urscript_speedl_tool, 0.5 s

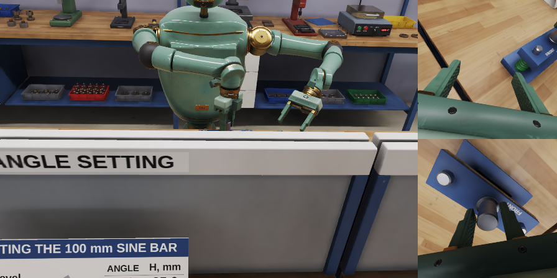R 89 657 1149, -1 100 -1, 61 1 80, 37. L 323 644 1155, -54 59 -60, -74 0 67, 80. Base. Camera 806, 2 53 85, 100 -4 0

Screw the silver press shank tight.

speedl(in_tool([0.000, 0.001, -0.002, 0.00, -0.01, -2.24]), a=5) # right
rq_move(168) # right
speedl(in_tool([0.000, 0.000, 0.000, 0.00, 0.00, 0.00]), a=5) # left
rq_move(69) # left
set_base([0.000, 0.000, 0.000])
